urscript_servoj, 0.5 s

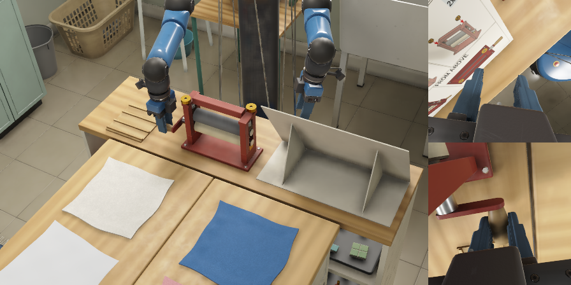R joints 3 25 66 1 -90 -71, 589 -240 82, 1 1 -100, 93 -37 1, 23. L joints 3 19 86 12 -102 -77, 557 197 143, 5 -20 -98, -97 -24 0, 43. Torso joints 844. Base. Camera 1963 205 1342, -71 -15 -69, -14 99 -7
servoj([0.0518, 0.4441, 1.1456, 0.0113, -1.5790, -1.2404]) # right
rq_move(193) # right
servoj([0.0599, 0.3259, 1.5008, 0.2133, -1.7861, -1.3354]) # left
rq_move(140) # left
set_torso([0.844])
set_base([0.000, 0.000, 0.0000])

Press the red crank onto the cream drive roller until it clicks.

servoj([0.0632, 0.4384, 1.1535, 0.0237, -1.5776, -1.2457]) # right
rq_move(217) # right
set_base([0.000, 0.000, 0.0014])
